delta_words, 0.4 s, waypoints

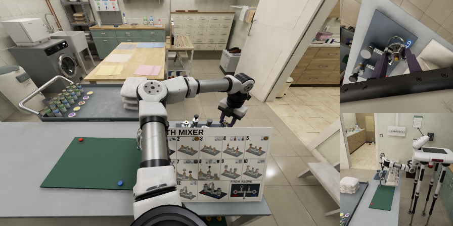R 284 477 462, 0 100 0, 68 -1 -73, 41. Base. Camera 1461, 0 66 75, 100 0 0

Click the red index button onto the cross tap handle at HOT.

R left 36 up 70 away 3 tipaway 0 B500500500
